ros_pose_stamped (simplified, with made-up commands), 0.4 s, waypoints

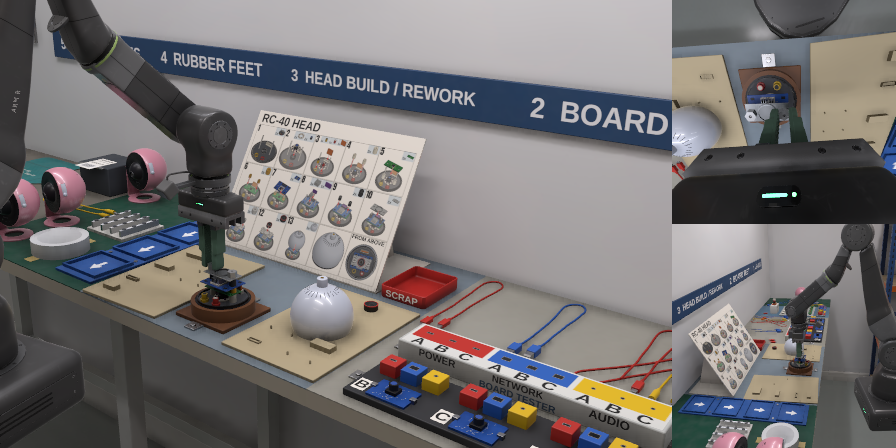R 404 -203 93, -1 0 -100, 17 99 0, 14. Base. Camera -630 -959 596, 84 43 -33, 45 -89 1
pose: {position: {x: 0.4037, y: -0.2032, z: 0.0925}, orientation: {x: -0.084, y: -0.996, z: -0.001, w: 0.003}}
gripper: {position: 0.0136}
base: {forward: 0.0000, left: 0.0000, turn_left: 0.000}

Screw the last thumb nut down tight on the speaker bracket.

pose: {position: {x: 0.4034, y: -0.2033, z: 0.0920}, orientation: {x: -0.086, y: -0.996, z: 0.000, w: -0.001}}
gripper: {position: 0.0286}
